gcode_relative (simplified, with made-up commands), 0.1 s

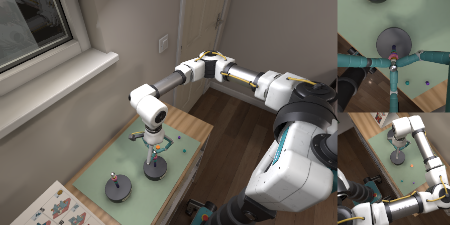R 416 46 1013, -1 0 -100, 36 -93 0, 10, tips 0 -12 167, 10 5 167, -10 6 167. Camera 155 366 1763, 35 -56 -75, -82 -57 4

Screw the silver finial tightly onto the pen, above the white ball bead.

G91 G1 X0.0 Y0.4 Z-0.1 A0.1 B0.0 C-10.9 S0.0
